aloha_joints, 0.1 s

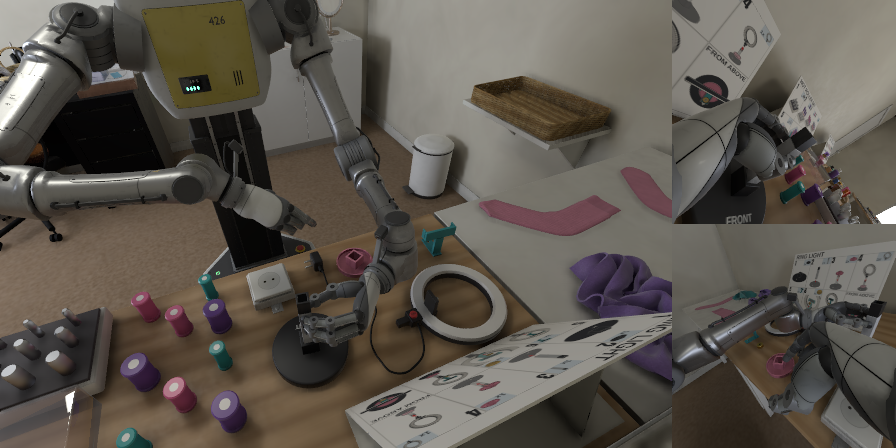R joints 60 41 -74 111 -130 33 -100, 462 98 917, -30 60 -74, 89 45 0, 39, tips 12 13 134, 16 88 136, 7 47 80, -11 44 71. L joints 30 14 -7 71 104 -53 7, 708 38 905, -18 -98 0, -98 18 -4, 16, tips 16 -35 133, 24 -67 135, 7 -67 134, -11 -66 131. Torso joints 748. Base. Camera 1039 -24 1405, -70 26 -66, 37 93 -3
[0.524, 0.250, -0.131, 1.245, 1.816, -0.917, 0.129, 0.15, 0.016, -0.035, 0.133, 0.024, -0.067, 0.135, 0.007, -0.067, 0.134, -0.011, -0.066, 0.131, 1.052, 0.722, -1.290, 1.941, -2.277, 0.581, -1.751, 0.37, 0.012, 0.013, 0.134, 0.016, 0.088, 0.136, 0.007, 0.047, 0.080, -0.011, 0.044, 0.071, 0.748, 0.000, 0.000, 0.000]

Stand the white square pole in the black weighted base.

[0.528, 0.245, -0.126, 1.221, 1.821, -0.927, 0.109, 0.01, 0.015, -0.073, 0.114, 0.022, -0.045, 0.126, 0.006, -0.055, 0.128, -0.012, -0.060, 0.129, 1.053, 0.722, -1.290, 1.941, -2.276, 0.580, -1.752, 0.38, 0.012, 0.012, 0.134, 0.016, 0.089, 0.136, 0.007, 0.047, 0.080, -0.011, 0.044, 0.072, 0.748, 0.000, 0.000, 0.000]
